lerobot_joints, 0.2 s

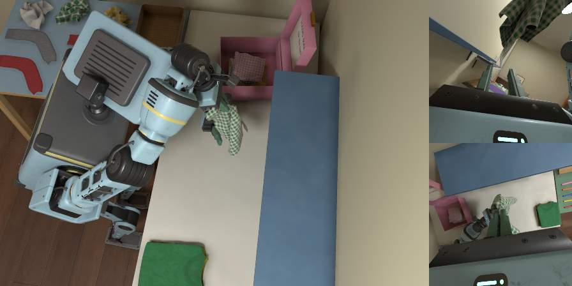R joints 167 0 -82 48 103 -110 53, 513 -10 1338, 41 1 -91, 0 -100 -1, 3. L joints 78 37 -52 117 146 -3 -62, 517 3 1096, 36 -86 36, -91 -25 31, 33. Torso joints 366. Base. Camera 578 -639 2399, -7 43 -90, 99 13 -1
{"right_j1.pos": 166.9, "right_j2.pos": -0.4, "right_j3.pos": -81.9, "right_j4.pos": 48.2, "right_j5.pos": 102.9, "right_j6.pos": -110.5, "right_j7.pos": 52.7, "right_grip.pos": 3, "left_j1.pos": 77.7, "left_j2.pos": 36.8, "left_j3.pos": -52.3, "left_j4.pos": 117.3, "left_j5.pos": 146.0, "left_j6.pos": -2.8, "left_j7.pos": -62.0, "left_grip.pos": 30, "t1.pos": 366.0, "forward.pos": 0.0, "left.pos": 0.0, "turn_left.pos": 0.0}

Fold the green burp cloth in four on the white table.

{"right_j1.pos": 166.9, "right_j2.pos": -0.3, "right_j3.pos": -81.9, "right_j4.pos": 48.3, "right_j5.pos": 102.9, "right_j6.pos": -110.5, "right_j7.pos": 52.7, "right_grip.pos": 5, "left_j1.pos": 79.9, "left_j2.pos": 35.3, "left_j3.pos": -54.1, "left_j4.pos": 116.1, "left_j5.pos": 145.8, "left_j6.pos": -1.6, "left_j7.pos": -61.4, "left_grip.pos": 30, "t1.pos": 366.0, "forward.pos": 0.0, "left.pos": 0.0, "turn_left.pos": 0.0}
